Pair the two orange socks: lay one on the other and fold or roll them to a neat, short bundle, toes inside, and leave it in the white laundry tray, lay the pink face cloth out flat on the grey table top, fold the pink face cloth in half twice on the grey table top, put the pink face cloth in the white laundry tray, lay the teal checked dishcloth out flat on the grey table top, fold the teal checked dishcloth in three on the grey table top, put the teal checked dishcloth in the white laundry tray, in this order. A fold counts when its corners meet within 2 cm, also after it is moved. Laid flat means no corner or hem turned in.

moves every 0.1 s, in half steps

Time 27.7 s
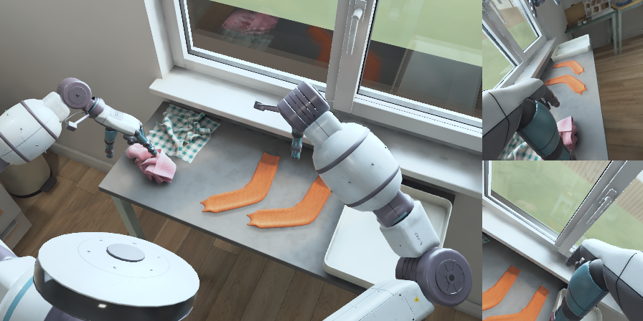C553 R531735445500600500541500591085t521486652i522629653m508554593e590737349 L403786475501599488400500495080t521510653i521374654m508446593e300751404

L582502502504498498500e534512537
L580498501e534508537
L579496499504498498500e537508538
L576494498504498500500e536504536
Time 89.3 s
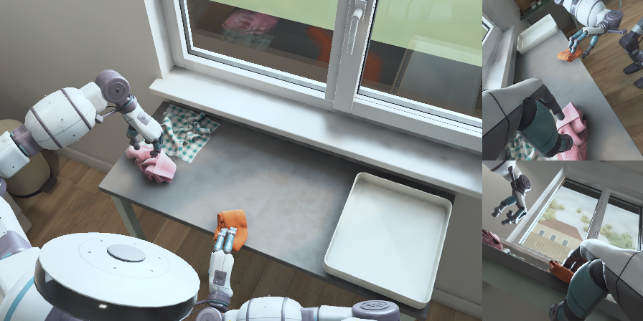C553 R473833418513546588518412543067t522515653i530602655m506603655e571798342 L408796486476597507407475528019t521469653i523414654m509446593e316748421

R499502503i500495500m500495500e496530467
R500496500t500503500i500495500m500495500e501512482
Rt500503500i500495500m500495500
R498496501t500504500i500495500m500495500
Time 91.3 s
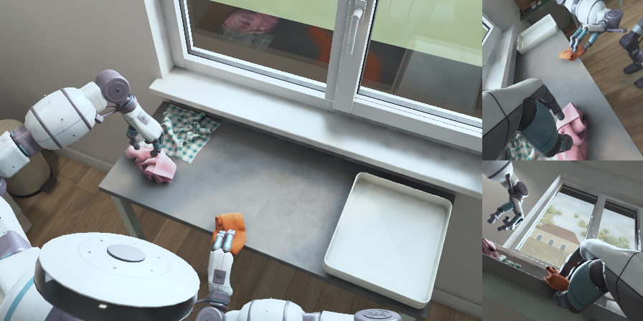C553 R473828418512543589518411541021t522539653i530579655m505580655e572801338 L408796486476597507407475528019t521469653i523414654m509446593e316748421

R500496500t500505500m500494500
R501496502m500494500e497494508
R501496502t500504500m500493499
R501496502t500505500m500492499
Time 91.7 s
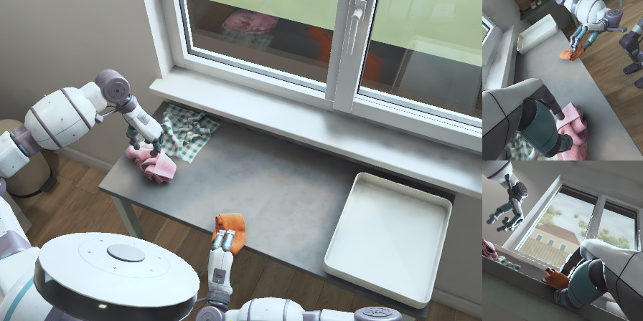C553 R473827418512543589518410541013t522543653i530579655m505575656e572800339 L408796486476597507407475528019t521469653i523414654m509446593e316748421

R500498500m500492499
R500496500t500505500m501498499
R500496500t500505500
Rt500505500
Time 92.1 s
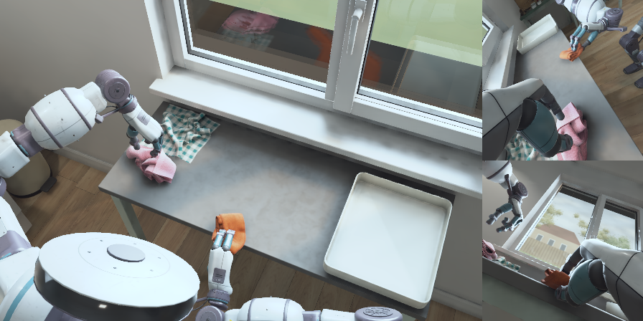C553 R473826418512543589518411541008t522548654i530579655m506574656e572800339 L408796486476597507407475528019t521469653i523414654m509446593e316748421

Rt499506500m500498499
Rt499507499
Rt500505498i500498499m500497498
Rt500508497i500495499m500495498
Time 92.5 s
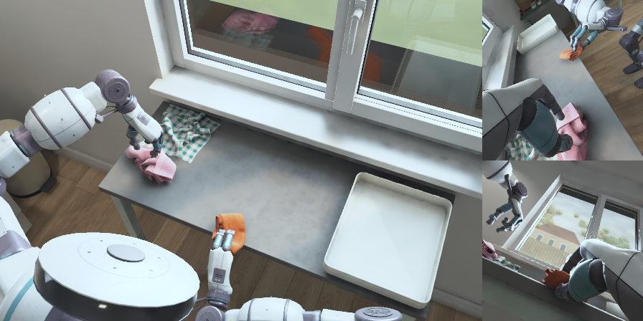C553 R473826418512543589518411541006t522550654i530579654m506574655e572800339 L408796486476597507407475528019t521469653i523414654m509446593e316748421

hold
hold
hold
R502482505497500503500
R504462509494500505500
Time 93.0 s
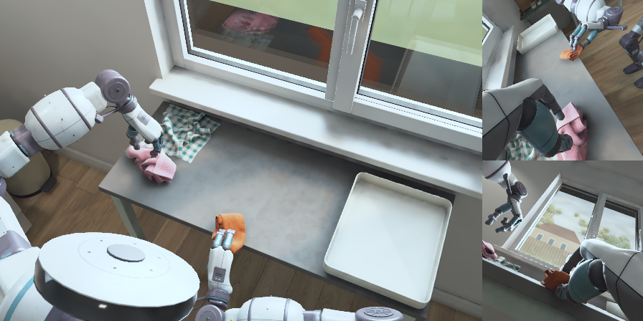C553 R473824418511545589519411542005t522550654i530577654m506573655e573799338 L408796486476597507407475528019t521469653i523414654m509446593e316748421

R510446513490502507500t500509497e517472508
R517446514489502505500t500507498e521464508
R529444515489500505500e532454498
R544442515487500506500e544446486
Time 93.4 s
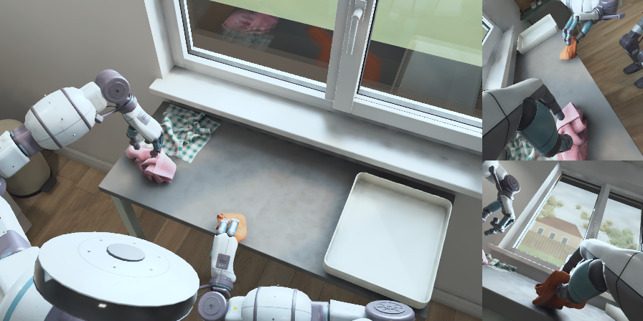C553 R477813421510552585523416549004t522551654i530577655m506573655e577793339 L408796486476597507407475528019t521469653i523414654m509446593e316748421

R566434519486500508500e559430471
R581430518486500508500e568418456
R590428519485500507500e572408445
R589428517484500507500e567404439
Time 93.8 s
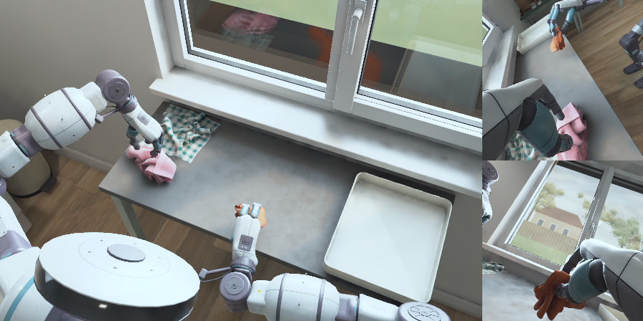C553 R493800425507561579527423558004t521551654i530577655m506573655e590777331 L408796486476597507407475528019t521469653i523414654m509446593e316748421

R590430518484500507500e562404432
R593434517485500507500t501508498e556406424
R599444514487500506500t501509497i499496499e549412414
R605450514488500508500t501510496i499495498m500496498e540418405
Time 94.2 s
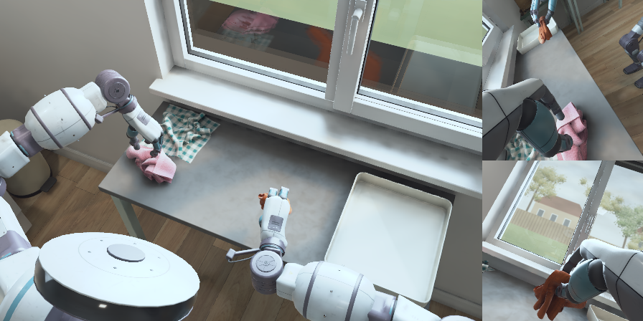C553 R512788428504570572530431566003t522551654i530577655m506573655e602758316 L408796486476597507407475528019t521469653i523414654m509446593e315748421

R610462509490500507500t501511496i500494498m500495498e533432395
R611472507491500504500t501512496i500493498e525442396
R612484504493500503500t501513496e516454400
R614490503495500502500m501495498e511462403
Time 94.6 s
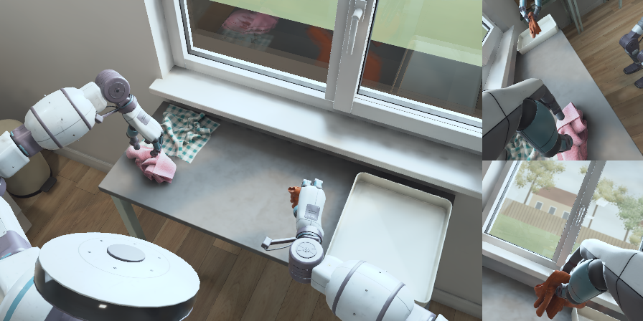C553 R535783429502574567532436570003t521551653i530576654m505572655e607745295 L408796486476597507407475528019t521469653i523414654m509446593e316748421

R615498502495500502500e505472410
R615498502495500502500e502474418
R615496502495500504500e498476428
R615496501495502504500
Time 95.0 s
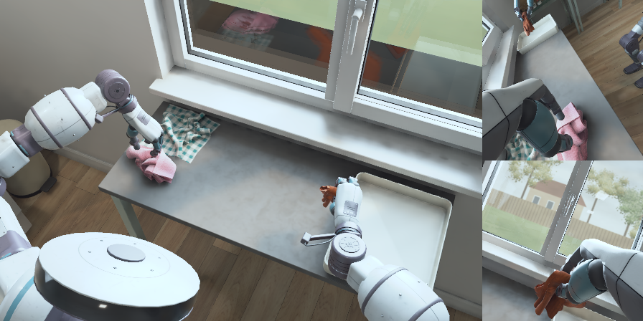C553 R558783430500577564533439572003t521551654i530576654m506572655e608739278 L408796486476597507407475528019t521469653i523414654m509446593e316748421

R613498501495502502500
R613498501495500502500
R614498503495500502500
R615498502495500502500
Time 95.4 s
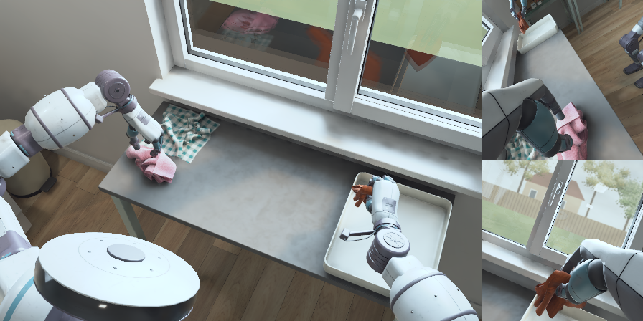C553 R581783430499579561534443575003t521551654i530576654m506572655e607737269 L408796486476597507407475528019t521469653i523414654m509446593e316748421

R613498501495500502500e497486479
R615496501495502502500e499480487
R613496501496502502500
R614498503495500502500
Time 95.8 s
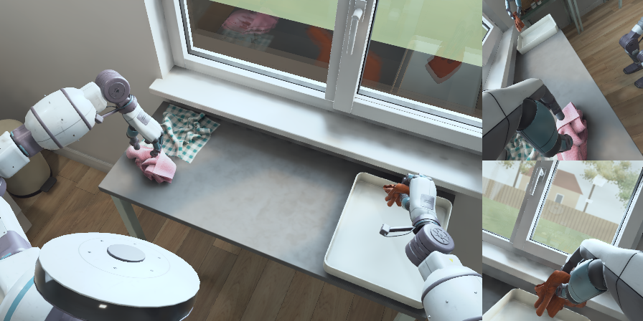C553 R604782431497581558535446577003t521551654i530576654m506572655e606734266 L408796486476597507407475528019t521469653i523414654m509446593e316748421

R614504503495500502500
R608510506495500502500
R585536514495502502500
R557556520495502502500e506496541
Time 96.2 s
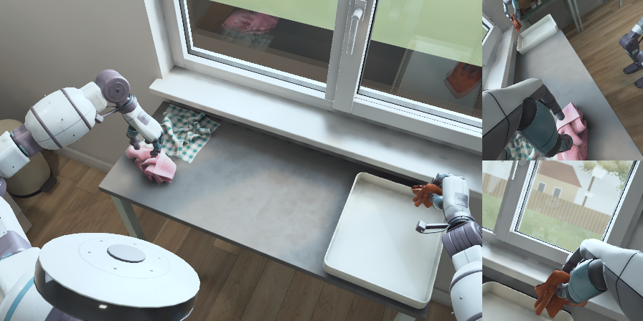C553 R624787432495584555536450579003t521551654i530576654m506572655e607731269 L408795486476597507407475528019t521469653i523414654m509446593e316748421

R526572514e504510533
R508568503501500497500e501534511
R496560491505500496500t501512496i500495498e498550490
R493540484507500497500t501508497i500497499m500496499e496546482
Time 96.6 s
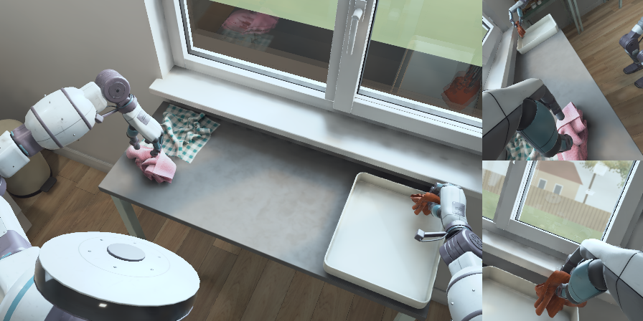C553 R626800433496583555536449578003t521551654i530576654m506572655e607736273 L408796486476597507407475528019t521469653i523414654m509446593e315748421

R491528480507500497500t500506498i500498500m500497499e495540474
R491522480507502497500e493540470
R491522480507502497500e493538475
R489522481507500497500e492534473
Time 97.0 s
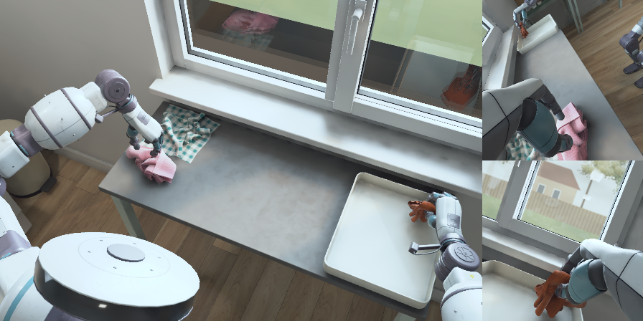C553 R624804429499580560535445575004t521550654i530577655m506572655e606744268 L408796486476597507407475528019t521469653i523414654m509446593e316748421

R489528476507498497500e491534471
R488534475507500497500e491534476
R488534473505500498500
R485534472505500498500
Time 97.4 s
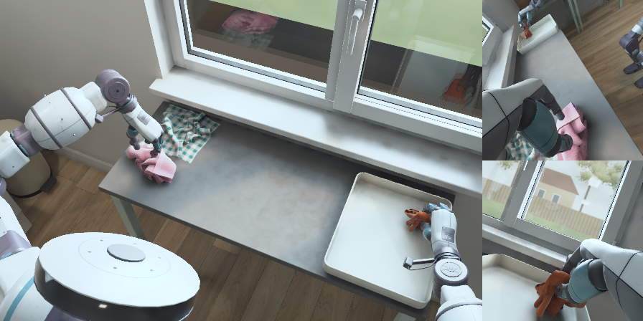C553 R621811424500578563534441573004t521550654i530577655m506572655e604750262 L408796486476597507407475528019t521469653i523414654m509446593e316748421

R487536471
R484538470504500498500t501508498
R485536472t500507498
R488528479502498499500
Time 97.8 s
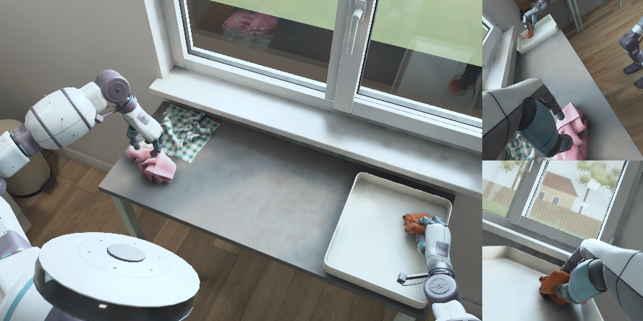C553 R619818418501576565533439572004t521551654i530577655m506572655e602755257 L408796486476597507407475528019t521469653i523414654m509446593e316748421

hold
hold
hold
hold
R500498500
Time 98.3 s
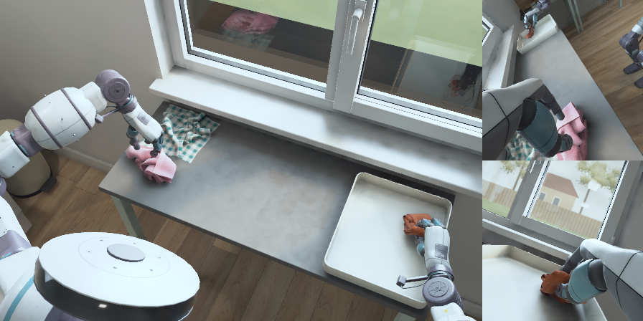C553 R618819417500576565533438572004t521551654i530577655m506572655e602757256 L408796486476597507407475528019t521469653i523414654m509446593e316748421

R500480500504500498500
R501460502506500495500
R506444513510500493500
R510442526511500495500
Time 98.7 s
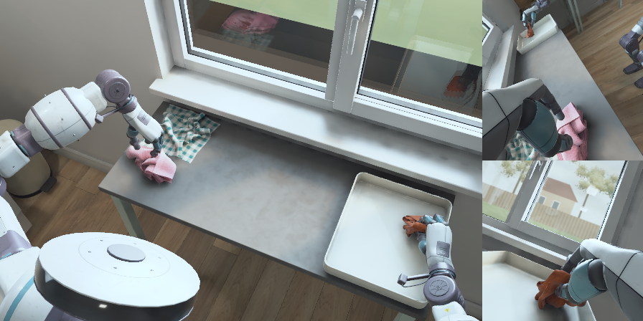C553 R619812418503573568531435569004t521551654i530577655m506572655e602755255 L408796486476597507407475528019t521469653i523414654m509446593e316748421

R517456543509500496500
R525470555507500497500e506520541
R526490556e504528548
R522504547
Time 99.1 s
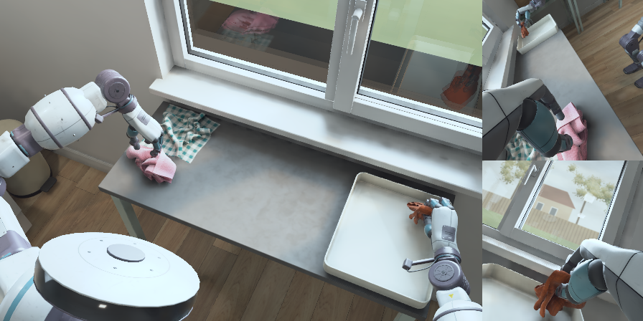C553 R623805428504570572529431566004t522551654i530577655m506573655e602759262 L408796486476597507407475528019t521469653i523414654m509446593e316748421

R511510528t500508498i500496499
R505502511t500507498i500497499
hold
hold
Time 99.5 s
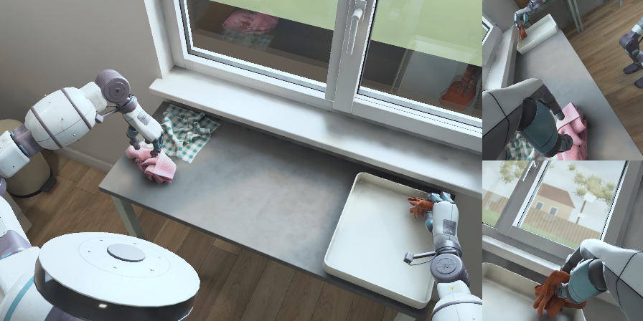C553 R625806432504570572529431566004t522551654i530577655m506573655e602762265 L408796486476597507407475528019t521469653i523414654m509446593e316748421

hold
hold
hold
hold
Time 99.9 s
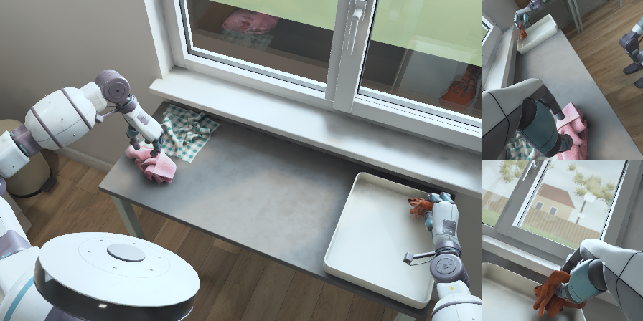C553 R625806432504570572530431566004t522551654i530577655m506573655e602762265 L408796486476597507407475528019t521469653i523414654m509446593e316748421

hold
hold
hold
hold
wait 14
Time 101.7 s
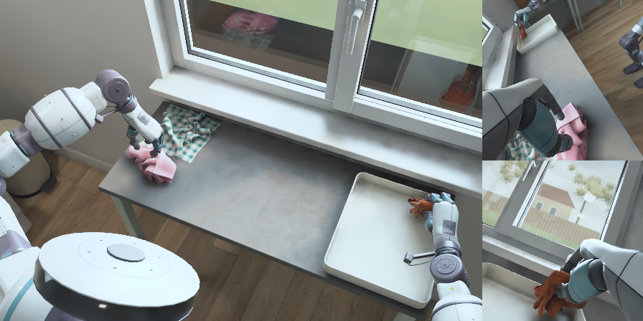C553 R625806432504570572530431566004t522551654i530577655m506573655e602762265 L408796486476597507407475528019t521469653i523414654m509446593e316748421

R501518502504500498500
R500534500505500498500
R493542484502502499500t500507498
R486528469498502501500
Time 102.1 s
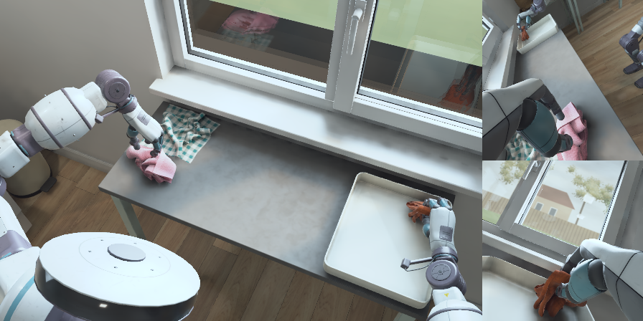C553 R624812430505568573529429564004t522551654i530577655m506573655e600770264 L409796486476597507407475528019t521469653i523414654m509446593e315748421

R479518459495500502500
R479518454491500504500
R481516458489500505500
R484516459487500506500
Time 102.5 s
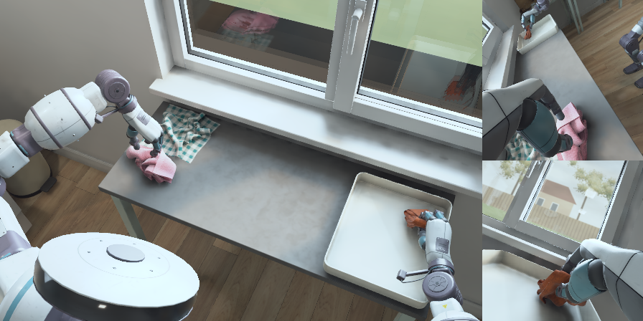C553 R620816421504573569531434568004t522551654i530577655m506573655e601763258 L408796486476597507407475528019t521469653i523414654m509446593e316748421

R483518464487500506500
R485514467489500505500t500508497i499496498
R491510480493500503500t500507498i499497499
hold
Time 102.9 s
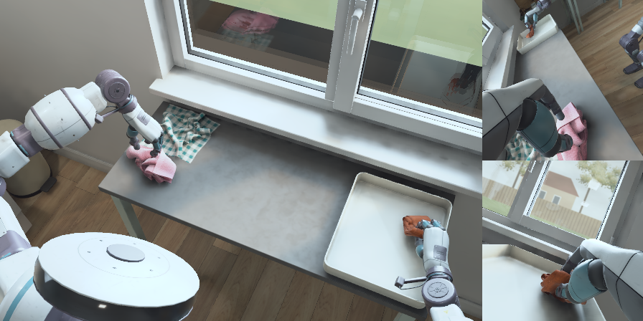C553 R617818416502577564533439572004t521551654i529577654m506573655e602755255 L408796486476597507407475528019t521469653i523414654m509446593e316748421

hold
hold
hold
R499498498t500506498
Rt500499499i500501500m500502499
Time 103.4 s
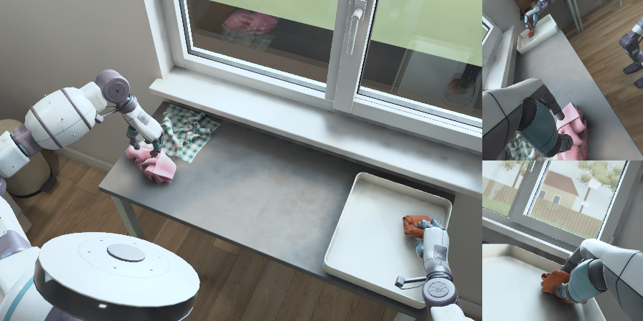C553 R617818416501577564533440572004t521551654i529577654m506573655e602755255 L408796486476597507407475528019t521469653i523414654m509446593e316748421

R499496498t500485500i500508500m500511500
R499496498t501480499i500513500m500514499
R498494496t500476499i500512500m500516500
R498496496t500485500m500509500
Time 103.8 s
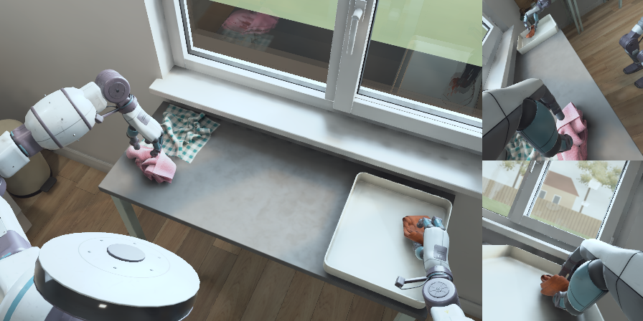C553 R617817415501577564533440572035t522532653i529589655m506587654e602754254 L408796486476597507407475528019t521469653i523414654m509446593e316748421

R498496496i500502500
R499496498t500498500
R499496498
R499496498
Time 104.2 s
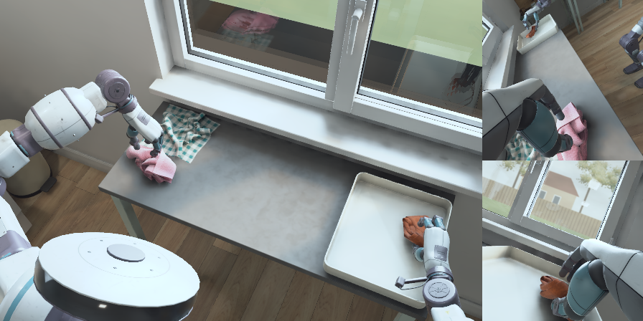C553 R617817415501577564533440572046t521525653i529591655m506591655e602753254 L408796486476597507407475528019t521469653i523414654m509446593e316748421

R498496496
R498496496
R498496496
R497496493
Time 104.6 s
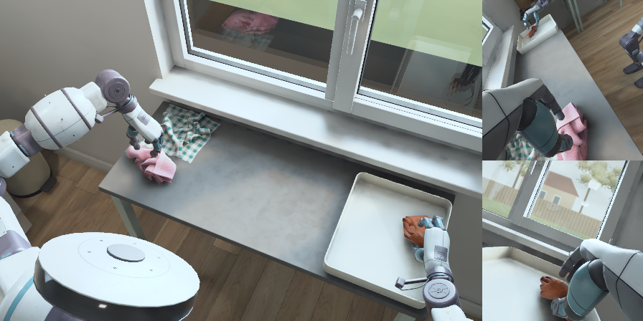C553 R617816414501577564533440572046t521525653i529591655m506591655e602752253 L408796486476597507407475528019t521469653i523414654m509446593e316748421

R492492482
R486490469
R483486462
R481484463498498501500
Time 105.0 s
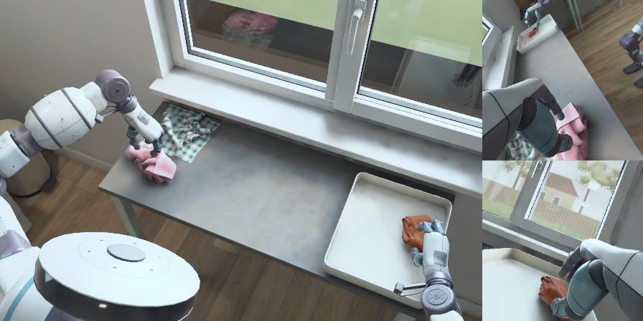C553 R614814408502577564533440572046t521525653i529591655m506591655e601747249 L408796486476597507407475528019t521469653i523414654m509446593e316748421

R480472470493498503500
R478462475488500508500t500501500m500499500
R476458482486500508500t500504500i500496500m500496500
R475462489488498508500t500505500i500495500
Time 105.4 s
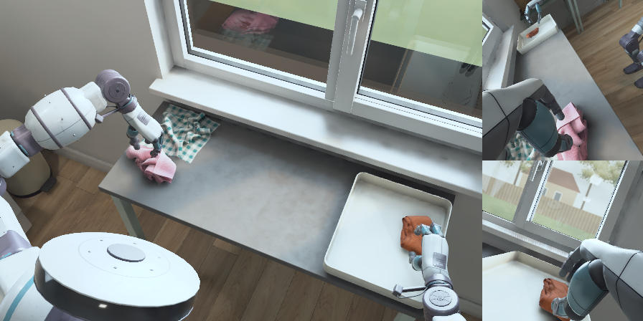C553 R610807403498581558535446576044t522526653i529590655m506590655e601736245 L408796486476597507407475528019t521469653i523414654m509446593e316748421

R478468495488496508500t500501500i501500500m500499500
R479470497488496508500t500504500i500498500m500499500
R479468497488498508500t500501500m500499500
R472470497488496508500t500502500
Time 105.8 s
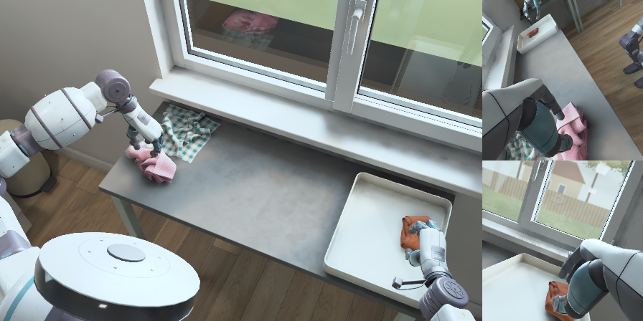C553 R605801402493585552536454581037t522530653i530587655m506587655e600732243 L409796486476597507407475528019t521469653i523414654m509446593e316748421

R455476507487492510500i500499500
R438482517489488514500
R426488525488486517500
R413492531488484521500
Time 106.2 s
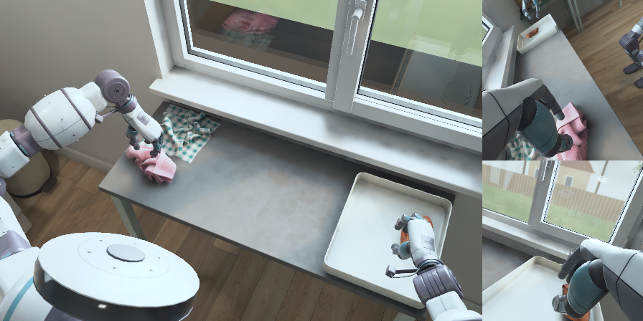C553 R594797404483589543534464587036t522530653i530586655m506586654e601736245 L408796486476597507407475528019t521469653i523414654m509446593e316748421

R401496538488482523500
R397498540488480523500e510572555
R399498539488480523500e508566562
R400498541490480522500
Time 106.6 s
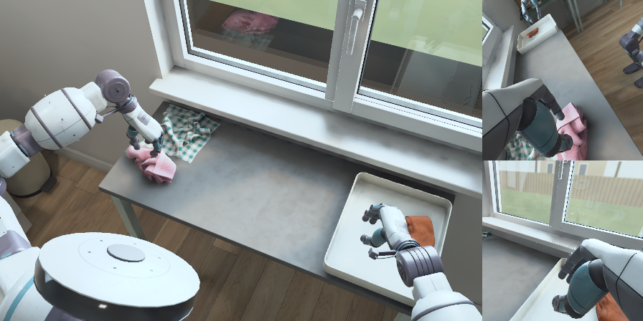C553 R572796411464588532527477594036t522530653i530586655m506586654e603750255 L408796486476597507407475528019t521469653i523414654m509446593e316748421

R400500541490480522500
R400500541488480523500
R400498541488480523500
R397500540488480523500
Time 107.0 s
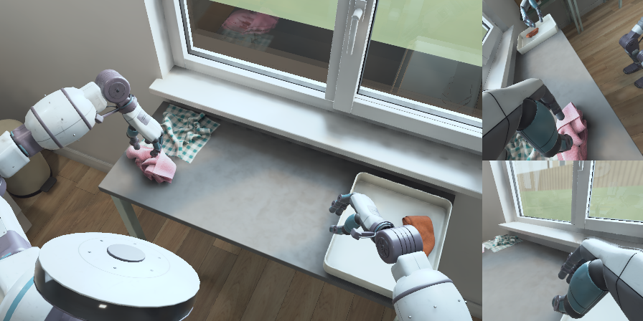C553 R551796419447582519516488598036t522530653i530586655m506586654e603765271 L408796486476597507407475528019t521469653i523414654m509446593e316748421

R397500540488480521500e490558588
R398500542488482521500e486554590
R406500539489482520500e482550585
R420502532492484517500e480544573
